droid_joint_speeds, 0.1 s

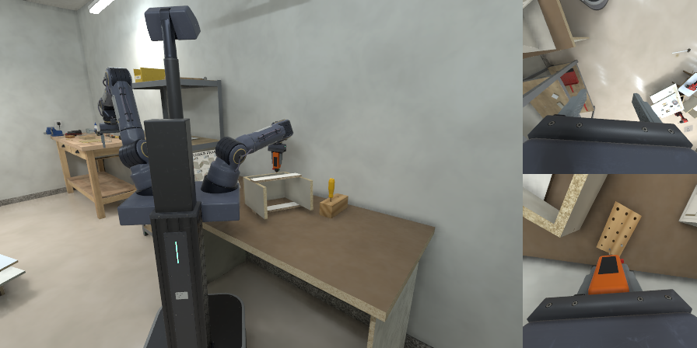R joints 48 63 62 52 -71 86 30, 576 -475 197, 0 1 -100, 54 84 0, 42. L joints -18 19 -57 87 0 62 -8, 433 464 357, 11 8 -99, -46 89 2, 84. Torso joints 583. Base. Camera -1094 -247 597, 96 -7 -27, -8 -100 -1

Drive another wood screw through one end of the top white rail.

[0.03, 0.03, -0.03, 0.05, -0.01, -0.07, 0.02, 0.71, -0.01, 0.00, 0.00, 0.00, 0.00, 0.00, 0.01, 0.23, 0.000, 0.000, 0.000, 0.00]
